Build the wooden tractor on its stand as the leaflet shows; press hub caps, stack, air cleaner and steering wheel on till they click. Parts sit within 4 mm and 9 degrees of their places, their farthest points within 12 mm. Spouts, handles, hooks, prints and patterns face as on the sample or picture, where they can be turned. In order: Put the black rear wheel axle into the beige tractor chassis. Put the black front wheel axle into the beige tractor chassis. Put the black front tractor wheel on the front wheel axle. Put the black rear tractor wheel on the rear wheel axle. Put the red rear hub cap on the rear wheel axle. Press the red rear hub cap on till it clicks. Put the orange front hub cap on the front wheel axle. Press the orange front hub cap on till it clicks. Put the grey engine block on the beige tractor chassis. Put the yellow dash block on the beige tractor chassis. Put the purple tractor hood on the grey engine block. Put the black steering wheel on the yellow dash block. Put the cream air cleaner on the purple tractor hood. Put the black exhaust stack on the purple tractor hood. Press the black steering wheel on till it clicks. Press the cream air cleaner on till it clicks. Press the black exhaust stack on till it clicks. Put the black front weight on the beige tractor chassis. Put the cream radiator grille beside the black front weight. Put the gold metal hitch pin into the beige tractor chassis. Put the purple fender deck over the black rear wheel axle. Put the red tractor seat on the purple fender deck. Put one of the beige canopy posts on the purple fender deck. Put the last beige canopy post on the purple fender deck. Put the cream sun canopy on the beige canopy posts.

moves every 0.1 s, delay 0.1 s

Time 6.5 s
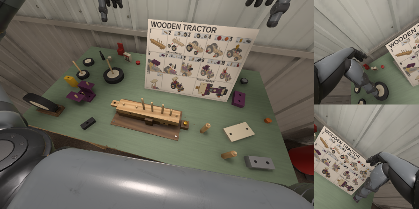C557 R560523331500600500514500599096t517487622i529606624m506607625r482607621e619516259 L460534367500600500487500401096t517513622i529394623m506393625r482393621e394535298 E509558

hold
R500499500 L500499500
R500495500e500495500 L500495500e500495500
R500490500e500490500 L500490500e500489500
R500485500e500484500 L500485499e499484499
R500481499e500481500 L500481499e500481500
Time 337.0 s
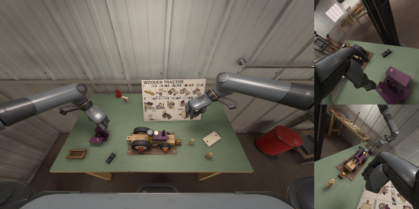C550 R548624335485599494402485484000t524544581i523547624m506544575r487540567e618545277 L420641326500600499414501551047t517497624i527411625m506456575r487460567e378555267 E500550

R538504515502517494500 L505510484500519500500e503506505
R538504515501517494500 L506510484499519500500
R537504516501517495500 L506510484500519500500
R536504516501517495500 L506510485500519500500
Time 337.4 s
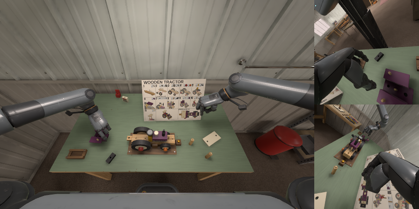C550 R566626343493600499401493512000t524544581i523547624m506544575r487540567e622541270 L423646318499600499435501576047t517497624i527410625m506456575r487460567e380558269 E500550

R533503514500515495500 L506510484500519500500
R528502511500513496500 L506510484500519501500
R519502507500509497500 L505510484500518501500
R511501505500506498500 L505510484499518500500
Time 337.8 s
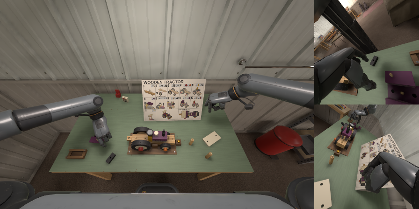C550 R577627348498600500405499530000t524544581i523547624m506544575r487540567e622540268 L425650313498600499455500589047t517497624i527410625m506456575r487460567e381560270 E500550

R505500502 L506510484499519500500
L506510484500519501500
R500500500 L506510484500519501500
L505510484500519500500e503504504
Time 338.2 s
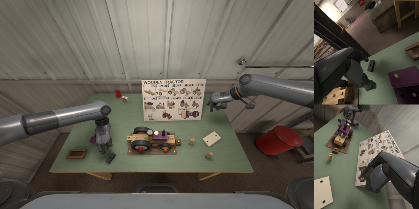C550 R580627349500600500406500533000t524544581i523547624m506544575r487540567e623540267 L428654306498600498482501598047t517497624i527410625m506456575r487460567e382563271 E500550

L506510484500519500500
L506510484500519500500
L506510484500519500500
L505510484500518500500
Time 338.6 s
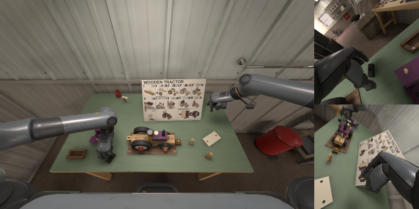C550 R580627349500600500406500533000t524544581i523547624m506544575r487540567e623540267 L431659298497600499514501599047t517497624i527410625m506456575r487460567e384566273 E500550

L505509486500517501500
L504507488500514501500
L504505492500510500500
L502503495500506500500
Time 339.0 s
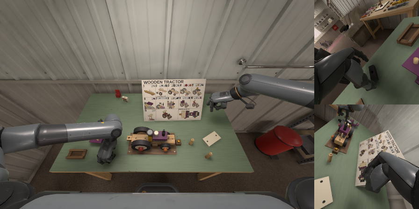C550 R580627349500600500406500533000t524544581i523547624m506544575r487540567e623540267 L432662294497600500533502594047t517497624i527410625m506456575r487460567e385569274 E500550

L501502497500503500500
hold
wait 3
L499501500
L499504500
